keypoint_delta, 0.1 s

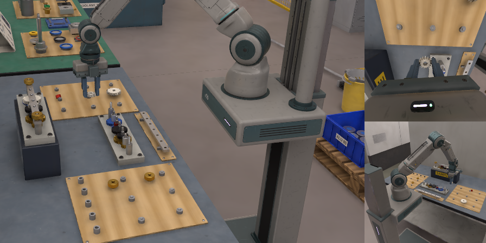R -282 768 1681, 0 100 1, 89 0 45, 32. Base. Camera 870, 2 46 89, 100 -5 0

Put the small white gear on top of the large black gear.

R536500458527500516471500484 B500500500
